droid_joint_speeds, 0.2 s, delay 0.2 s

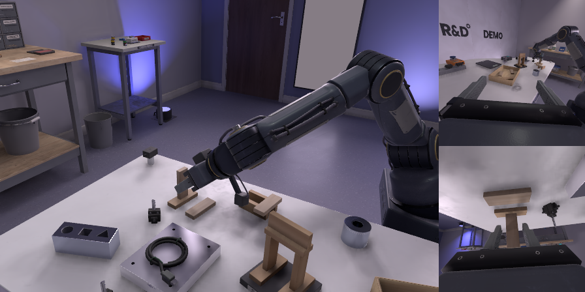R joints 18 39 -34 64 -46 55 90, 415 -716 58, -23 -70 -68, 95 -32 1, 45. L joints 15 2 -15 125 72 78 45, 387 174 185, 45 -89 -7, -89 -45 0, 110. Torso joints 405. Base. Camera 1036 -405 493, -84 -32 -43, -37 93 3

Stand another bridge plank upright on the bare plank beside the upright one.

[0.06, -0.12, 0.11, -0.09, 0.36, 0.17, 0.16, 0.59, 0.00, 0.00, 0.00, 0.00, 0.00, 0.00, 0.00, 0.00, 0.000, 0.000, 0.000, 0.00]
